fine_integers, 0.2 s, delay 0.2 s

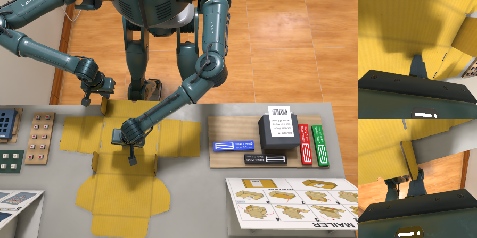R 351 -168 31, -1 0 -100, 1 -100 0, 0. L 539 -69 15, 1 -35 -94, 2 -94 35, 0. Base. Camera 749 196 985, -31 -7 -95, -8 100 -4
35139,-16783,3086,31396,230,-194,0,53923,-6907,1514,27858,264,51,0,0,0,0

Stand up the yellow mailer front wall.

37409,-16833,6430,31498,238,-105,0,53770,-7051,193,27911,240,-58,27,8,-3,-1
